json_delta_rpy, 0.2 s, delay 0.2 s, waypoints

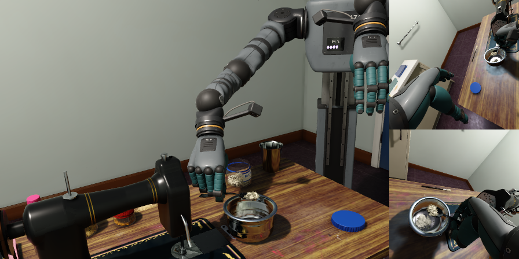R 655 -258 76, 9 11 -99, 99 12 10, 0, tips 18 37 105, 19 54 107, 6 45 63, -10 43 56, -22 42 51. L 496 11 253, 0 0 -100, -100 0 0, 96, tips 15 12 123, 21 -106 124, 4 -106 125, -13 -107 122, -28 -104 102. Camera 1282 -79 450, -89 -32 -31, -32 95 -7

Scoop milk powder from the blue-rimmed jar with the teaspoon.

{"right": {"position": {"x": 14.6, "y": 0.8, "z": 6.0}, "rotation": {"roll": -13.1, "pitch": -3.5, "yaw": 10.3}, "thumb": {"thumb_x": 2.3, "thumb_y": 14.1, "thumb_z": -7.2}, "index": {"index_x": 3.1, "index_y": -13.9, "index_z": -8.8}, "middle": {"middle_x": 0.0, "middle_y": 0.0, "middle_z": -0.1}, "ring": {"ring_x": 0.2, "ring_y": -0.5, "ring_z": 0.1}, "little": {"little_x": 0.5, "little_y": -0.3, "little_z": 0.6}}, "left": {"position": {"x": 0.3, "y": 0.5, "z": -0.4}, "rotation": {"roll": -0.1, "pitch": -0.1, "yaw": 0.0}}}
